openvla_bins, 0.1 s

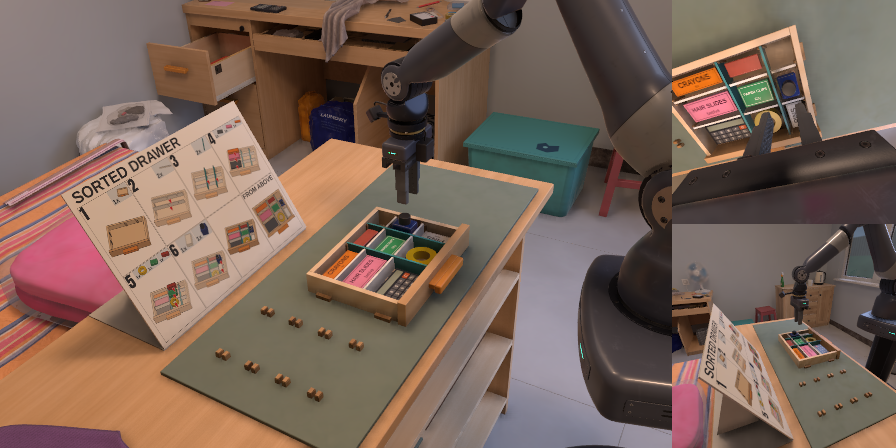R 135 -60 1227, 7 84 53, 53 -48 70, 32. Base. Camera 741, -7 -84 -53

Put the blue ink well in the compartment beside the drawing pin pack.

131 125 114 128 128 128 74 128 128 128
